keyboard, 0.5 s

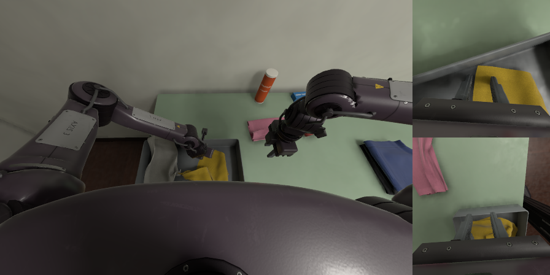R 241 486 204, 0 100 0, 1 0 -100, 36. L -4 713 291, 18 93 33, 92 -5 -38, 36. Base. Head 0 62. Camera 737, 0 88 47, 100 0 0

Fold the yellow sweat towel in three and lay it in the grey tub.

L> d1 f3 w1
